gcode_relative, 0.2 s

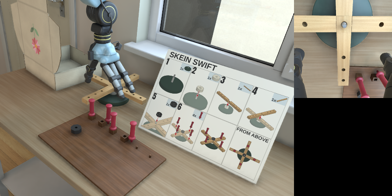R 677 211 82, 2 -5 -100, 33 -94 5, 152, tips 0 -90 177, 30 124 157, 0 88 178, -30 125 156. Camera 295 -597 560, 52 69 -50, 83 -54 11

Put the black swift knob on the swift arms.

G91 G1 X-3.5 Y-2.0 Z28.0 A0.0 B-0.1 C5.0 S138.3
M100 (thumb) 0.0 7.5 -0.8
M100 (middle) 0.0 -6.9 -1.1
